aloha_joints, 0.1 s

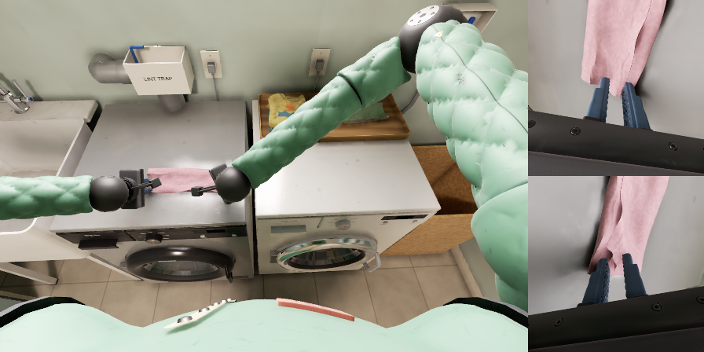R joints 86 11 -128 119 -157 62 16, 560 147 33, 50 33 -80, 68 42 60, 19. L joints 74 75 -119 132 10 -54 2, 554 380 31, 60 0 -80, -80 -1 -60, 19. Torso joints 826. Base. Head 0 56. Camera 133 6 722, 55 0 -83, 0 -100 0
[1.284, 1.314, -2.076, 2.298, 0.174, -0.948, 0.027, 0.17, 1.510, 0.194, -2.226, 2.085, -2.746, 1.088, 0.275, 0.17, 0.826, 0.000, 0.000, 0.000, 0.001, 0.977]

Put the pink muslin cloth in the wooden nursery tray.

[1.310, 1.318, -2.078, 2.302, 0.267, -0.950, -0.027, 0.20, 1.500, 0.186, -2.191, 2.081, -2.644, 1.148, 0.314, 0.17, 0.826, 0.000, 0.000, 0.000, 0.001, 0.977]
